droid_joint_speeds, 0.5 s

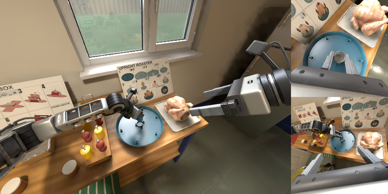R joints 48 66 -26 140 -87 71 15, 354 -135 352, 37 63 -68, 80 -59 -11, 110. L joints 45 39 -63 108 -138 63 25, 488 83 112, 46 -35 -82, -60 -80 0, 34. Torso joints 476. Base. Head 6 41. Camera 124 9 557, 75 8 -66, 11 -99 0

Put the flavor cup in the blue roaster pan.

[0.00, 0.00, 0.00, 0.00, 0.00, 0.00, 0.00, 0.00, -0.11, 0.00, -0.03, -0.06, -0.11, -0.14, 0.00, 1.00, 0.000, 0.000, 0.000, 0.000, 0.00, 0.00]
